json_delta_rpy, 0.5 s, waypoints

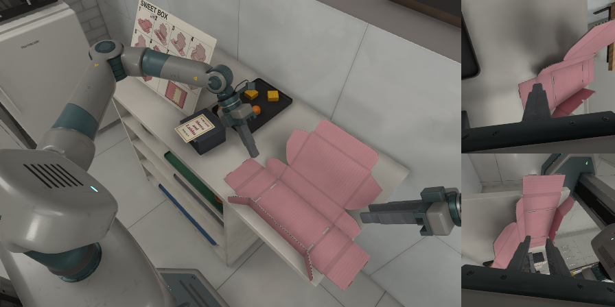R 573 -277 173, -23 63 -74, -94 5 34, 36. L 571 92 56, -1 -62 -79, -1 -79 62, 0. Camera 128 -266 819, 41 43 -80, 72 -69 0

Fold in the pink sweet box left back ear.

{"right": {"position": {"x": 59.3, "y": -27.1, "z": -81.7}, "rotation": {"roll": 15.1, "pitch": 7.7, "yaw": -3.1}}, "left": {"position": {"x": 53.9, "y": 2.0, "z": -13.5}, "rotation": {"roll": 0.2, "pitch": 0.1, "yaw": 0.1}}}
